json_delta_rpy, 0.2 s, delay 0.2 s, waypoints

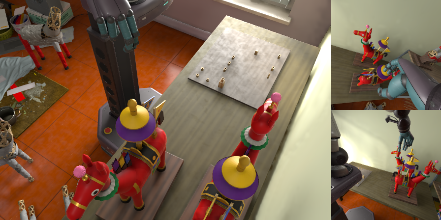R 346 -303 1267, 0 0 -100, 96 -28 0, 50, tips 15 14 125, 24 80 125, 6 80 126, -10 40 66, -22 39 60. Base. Camera 734 -622 1672, -37 45 -81, 77 63 0

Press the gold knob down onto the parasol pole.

{"done": true}
